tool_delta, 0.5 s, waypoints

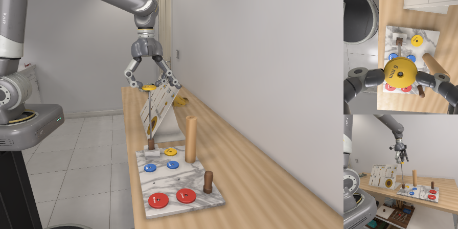R -86 200 827, 2 100 1, 96 -2 29, 46, tips 0 -36 158, 30 101 173, 0 33 161, -30 108 171. Camera 516, 0 35 93, 100 0 0

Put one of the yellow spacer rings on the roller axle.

R502496656500438501485t500503499i500500500m500495498r500504497
